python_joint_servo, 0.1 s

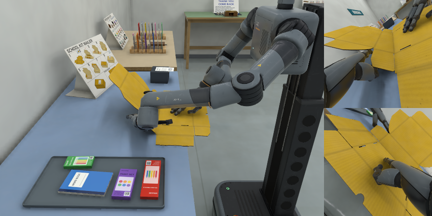R joints 22 35 -73 120 -1 -79 72, 397 3 840, -5 -1 -100, 98 21 -6, 54, tips 44 82 85, 34 146 93, 6 159 93, -22 147 93. L joints 45 47 -50 63 119 -51 -75, 644 201 845, 9 -25 -96, -34 90 -27, 50, tips 33 -81 94, 33 -144 94, 6 -153 102, -22 -144 97. Torso joints 714. Base. Camera 547 1212 1470, 1 -90 -44, -100 -1 0
right.servo_j([0.384, 0.614, -1.271, 2.098, -0.026, -1.384, 1.256])
right.gripper.move(0.054)
right.move_thumb(0.044, 0.082, 0.085)
right.move_index(0.034, 0.146, 0.093)
right.move_middle(0.006, 0.159, 0.093)
right.move_ring(-0.022, 0.147, 0.093)
left.servo_j([0.788, 0.826, -0.881, 1.101, 2.084, -0.891, -1.305])
left.gripper.move(0.050)
left.move_thumb(0.033, -0.081, 0.094)
left.move_index(0.033, -0.144, 0.094)
left.move_middle(0.006, -0.153, 0.102)
left.move_ring(-0.022, -0.144, 0.097)
torso.move(0.714)
base.move(0.000, 0.000, 0.000)

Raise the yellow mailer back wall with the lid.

right.servo_j([0.400, 0.603, -1.254, 2.072, 0.079, -1.392, 1.216])
right.gripper.move(0.039)
right.move_thumb(0.044, 0.082, 0.086)
right.move_index(0.034, 0.147, 0.090)
right.move_middle(0.006, 0.151, 0.105)
right.move_ring(-0.022, 0.145, 0.095)
left.servo_j([0.791, 0.821, -0.877, 1.088, 2.089, -0.899, -1.311])
left.move_thumb(0.033, -0.081, 0.093)
left.move_index(0.033, -0.143, 0.097)
left.move_middle(0.006, -0.152, 0.102)
left.move_ring(-0.021, -0.144, 0.097)
